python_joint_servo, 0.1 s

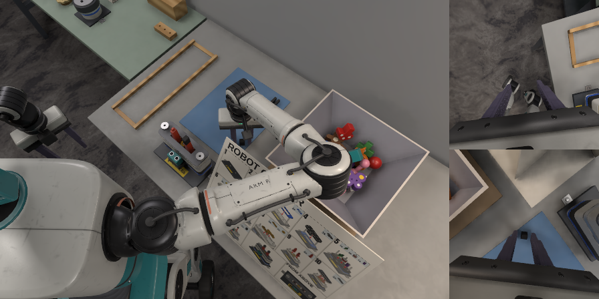R joints 93 74 -112 110 -96 72 35, 397 -379 33, 0 0 -100, -4 100 0, 36. L joints 112 39 -116 131 -84 71 -51, 319 140 119, 0 0 -100, 67 -74 0, 70. Torso joints 364. Base. Camera -41 -391 900, 42 7 -90, 3 -100 -7
right.servo_j([1.621, 1.285, -1.947, 1.912, -1.671, 1.253, 0.605])
right.gripper.move(0.036)
left.servo_j([1.958, 0.680, -2.018, 2.291, -1.465, 1.232, -0.885])
left.gripper.move(0.070)
torso.move(0.364)
base.move(0.000, 0.000, 0.000)

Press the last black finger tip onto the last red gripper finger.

right.servo_j([1.616, 1.279, -1.967, 1.905, -1.679, 1.228, 0.607])
left.servo_j([1.958, 0.680, -2.018, 2.291, -1.466, 1.232, -0.885])
